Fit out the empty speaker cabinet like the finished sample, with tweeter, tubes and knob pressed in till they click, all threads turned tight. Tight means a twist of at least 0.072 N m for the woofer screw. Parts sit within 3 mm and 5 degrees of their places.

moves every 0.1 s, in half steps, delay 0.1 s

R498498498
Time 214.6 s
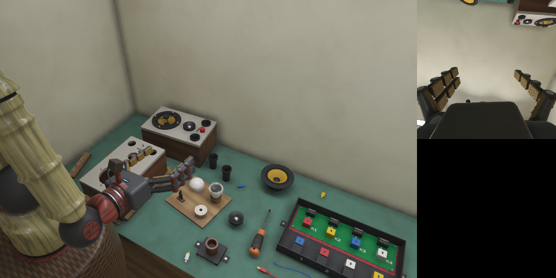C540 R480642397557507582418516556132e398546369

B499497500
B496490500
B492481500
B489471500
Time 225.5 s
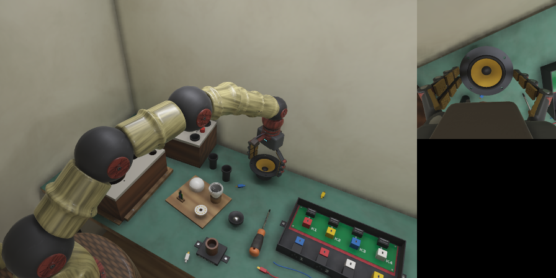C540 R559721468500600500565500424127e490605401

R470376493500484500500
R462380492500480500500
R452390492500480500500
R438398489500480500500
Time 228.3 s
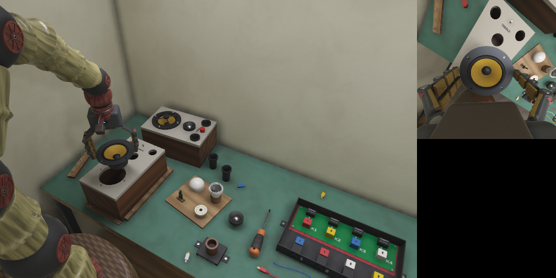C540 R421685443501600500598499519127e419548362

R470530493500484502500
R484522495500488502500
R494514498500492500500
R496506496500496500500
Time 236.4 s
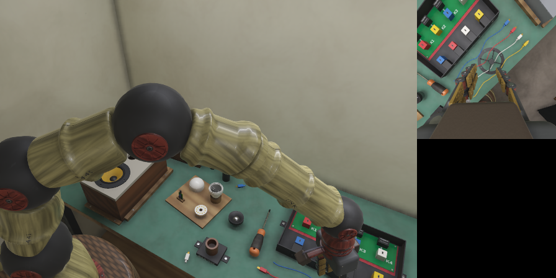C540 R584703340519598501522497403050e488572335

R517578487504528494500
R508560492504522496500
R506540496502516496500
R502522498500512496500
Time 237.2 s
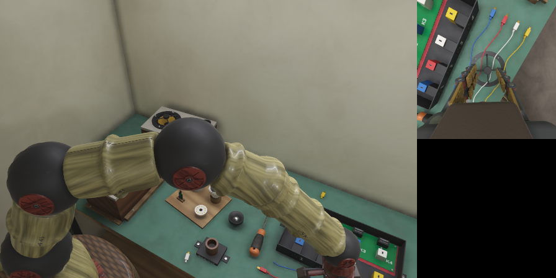C540 R588721337522597499499499400050e496582335

hold
hold
R496496502
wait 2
R496496500
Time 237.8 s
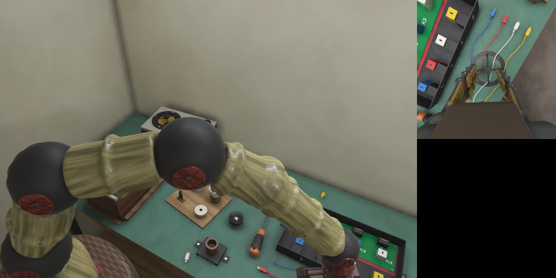C540 R588721338522597499499499400050e495581335

hold
R496498498
R494508496
R492522494500502500500
R492534496
R494536498
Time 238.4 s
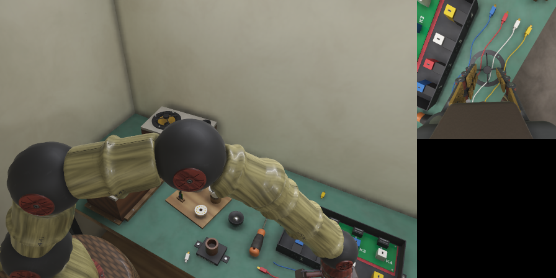C540 R587725337522597499499499400050e497584335

R494532498
R496520498
R496508500
R496500500
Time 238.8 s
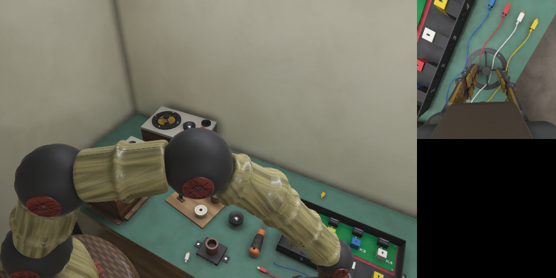C540 R587731337522598499499499400050e499587335

hold
R498496500500500500462
hold
hold
hold
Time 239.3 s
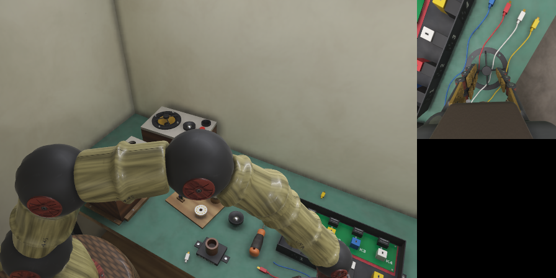C540 R587731337522598499499499400050e499587335

hold
hold
hold
hold
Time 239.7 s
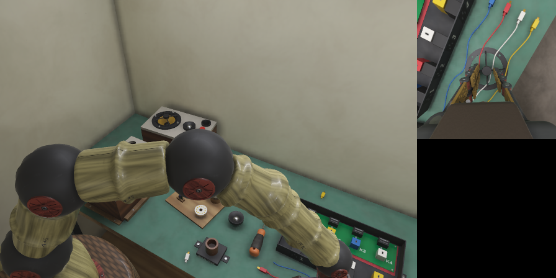C540 R587731337522598499499499400028e499587335

hold
hold
hold
hold
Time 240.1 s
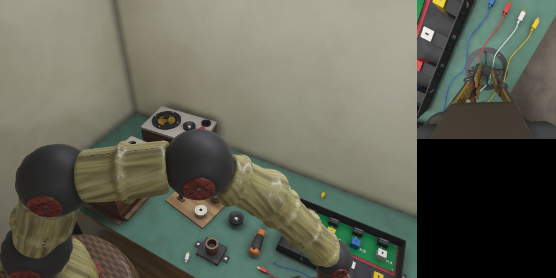C540 R587731337522598499499499400025e499587335

hold
hold
R498486498
R496474498
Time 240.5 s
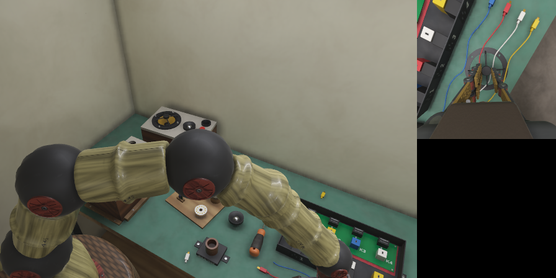C540 R587731337522598499499499400024e499587335

R498462500
R496460500
R498464500
R496474500
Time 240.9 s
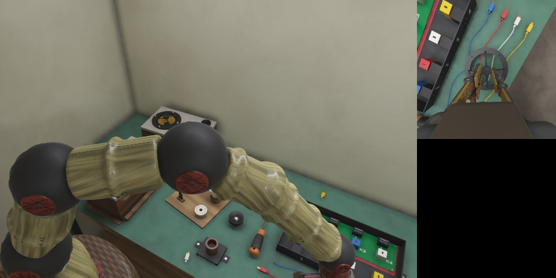C540 R587724337522597499499499400024e496582335

R498486500
hold
hold
hold
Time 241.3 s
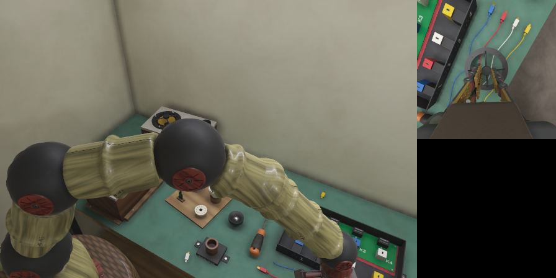C540 R587723337522598499499499400024e496582335

R492476502
R488452503500498498500
R484422509500492498500
R475404513500484502500
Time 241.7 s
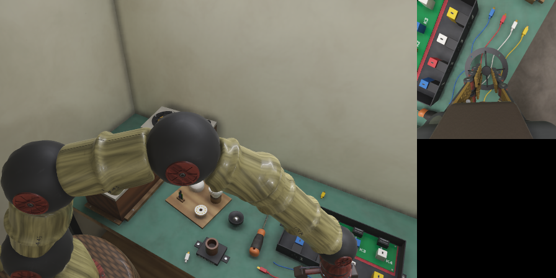C540 R585715337523597499501499400024e491576335

R465390520500478502500
R451390530500472502500
R434404541500468496500
R422420553501468488500
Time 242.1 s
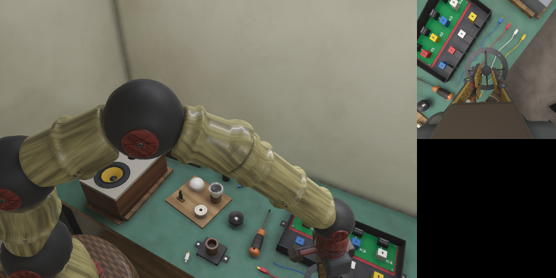C540 R578696342523597503516499401024e481566335

R405444564501468480500
R393462573501468478500
R384478577501468486500
R382484579500468496500
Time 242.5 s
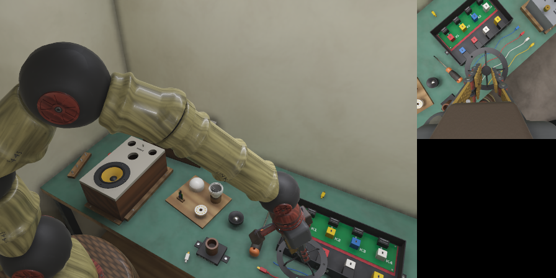C540 R555685358536593510540494409024e452552338

R382490579500468504500
R382492579500468506500
R380494579500466506500
R376492579500466506500
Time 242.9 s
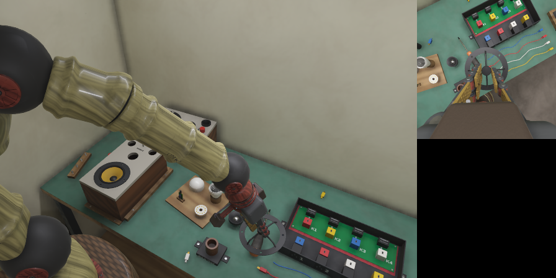C540 R535684372532593516557494418024e440549338

R376492579500468504500
R376494577500468504500
R376498577500466506500
R376498577500466506500
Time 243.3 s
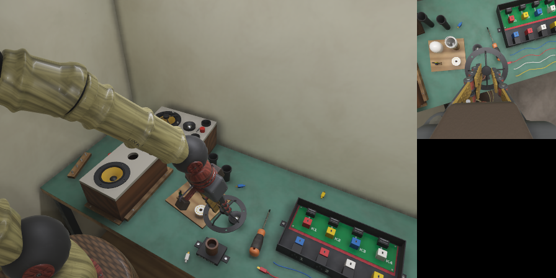C540 R510683388527594521574493433024e425546336

R377498575500466508500
R377500573498468510500
R375502572498468510500
R375502570496466510500
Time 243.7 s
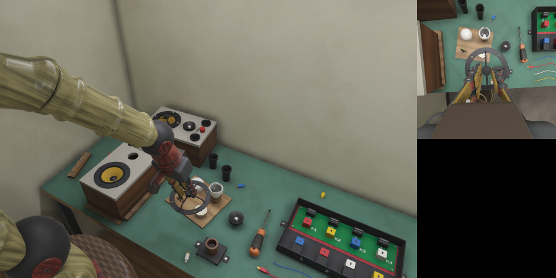C540 R481683405517596524589495455024e418545333

R373502570498466508500
R373504568500466506500
R371506566504468504500
R373504566506468504500
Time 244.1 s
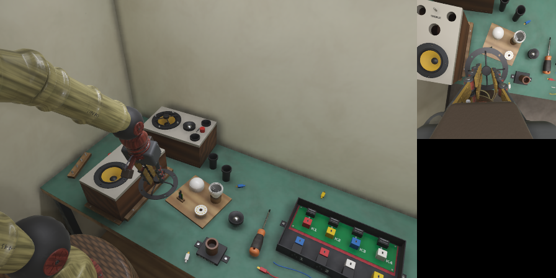C540 R456685419510596525597496476024e418545333

R373504566506466504500
R375504566504466504500
R385506561500468504500
R399506554494468506500
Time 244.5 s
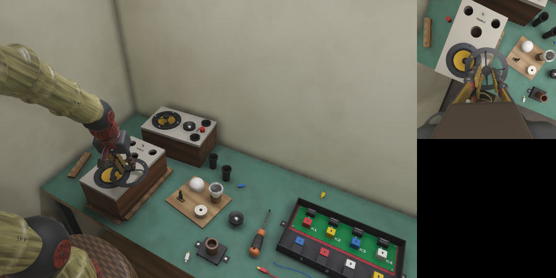C540 R431686432503596528600497499024e419545340

R424512539490468506500
R447520526490470504500
R469524515494476504500
R484522507498482502500
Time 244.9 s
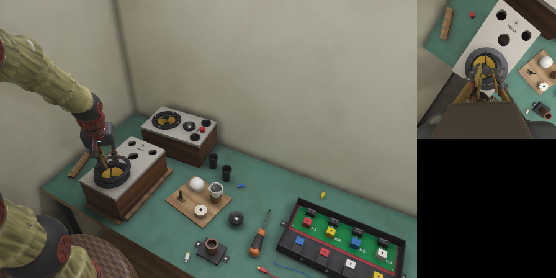C540 R420690438497598521598499518024e418547349

R492516502500488502500
R494510500500492500500
R498504500
hold
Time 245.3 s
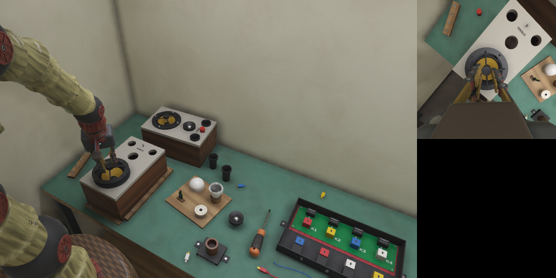C540 R418694439495598520597500526024e419548354

hold
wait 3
R502496496
R502498494
hold
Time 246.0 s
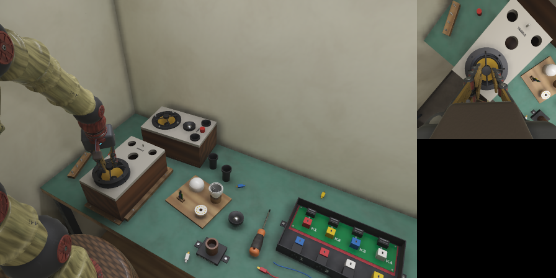C540 R418694439495598520597500525024e419548354

R502496496
hold
hold
R500506496502500500500
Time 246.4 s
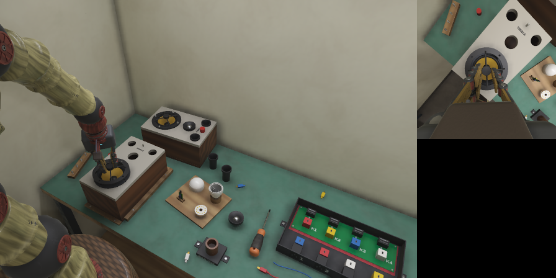C540 R418694439495598520597500525024e419548354

R500514494502502498500
R500516494502502498500
R500512496
hold
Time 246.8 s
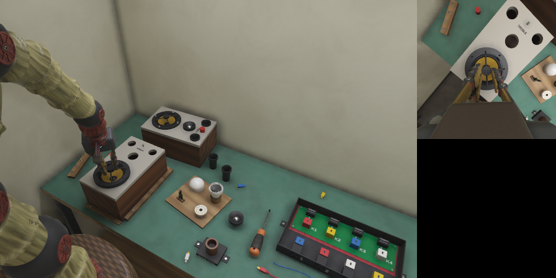C540 R418697439496598521597499525024e419549356

hold
hold
hold
R500498498500500500516
hold
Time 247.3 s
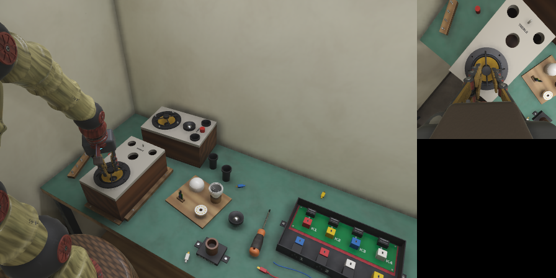C540 R418698439496598521597499525024e419549356

hold
hold
hold
hold
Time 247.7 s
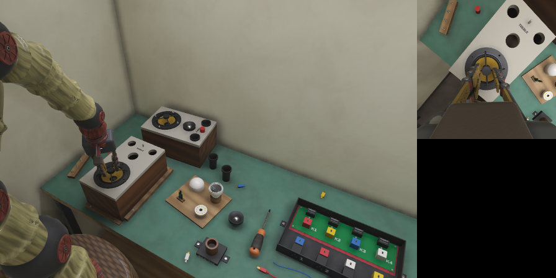C540 R418698439496598521597499525038e419550356

R500494496
R500484496
R502472496
R502460494
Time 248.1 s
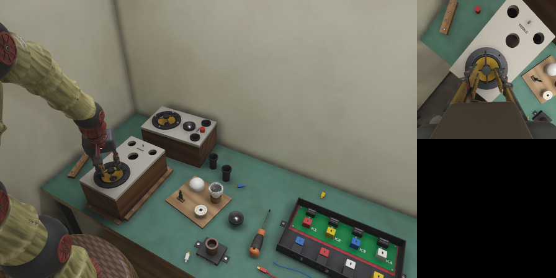C540 R418696439496598521597499525041e419549354

R502454490
R500456492
R500466494
R500482496
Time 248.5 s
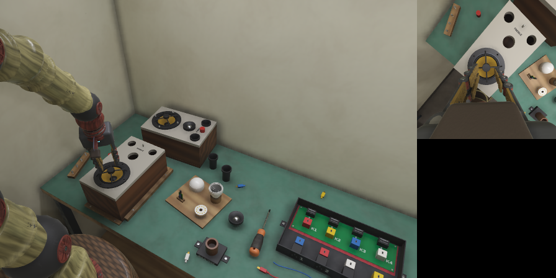C540 R419689438496598522597499525040e418546349

hold
hold
R496482500498506502500
R486466503498512504480
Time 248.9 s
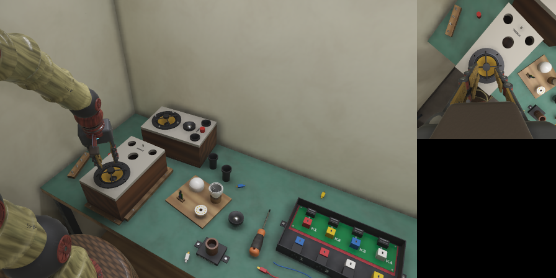C540 R419687438496598521597499525040e418546348

R471460515504518504500
R455466526512524507500
R436476539516526509500
R420484548517524513500
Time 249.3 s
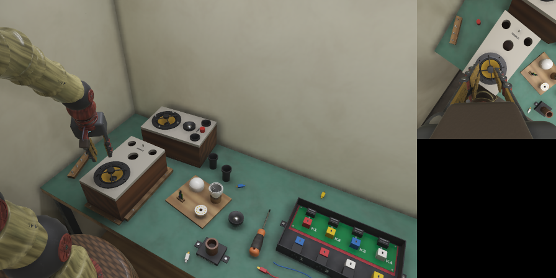C540 R411680442496597526600502510031e417544345

R411490554513524515500
R409494554507524516500
R407500554501522516500
R409506554499522516500
